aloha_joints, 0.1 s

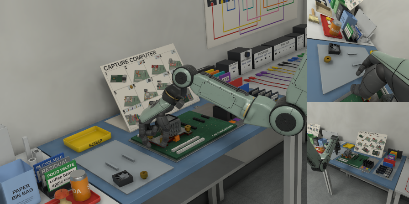R joints -22 16 98 11 -79 -18, 603 267 868, 0 -2 -100, 76 65 -1, 19, tips 19 30 149, 20 82 150, 8 53 89, -14 48 80. Torso joints 658. Base. Camera -389 1008 1493, 74 -56 -36, -63 -76 -11
[-0.379, 0.280, 1.717, 0.185, -1.387, -0.308, 0.16, 0.019, 0.030, 0.149, 0.020, 0.082, 0.150, 0.008, 0.053, 0.089, -0.014, 0.048, 0.080, 0.658, 0.000, 0.000, 0.000]

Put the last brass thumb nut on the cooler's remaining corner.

[-0.512, 0.256, 1.748, 0.020, -1.365, -0.045, 0.16, 0.020, 0.030, 0.149, 0.020, 0.082, 0.150, 0.008, 0.053, 0.089, -0.014, 0.048, 0.080, 0.658, 0.000, 0.000, 0.000]
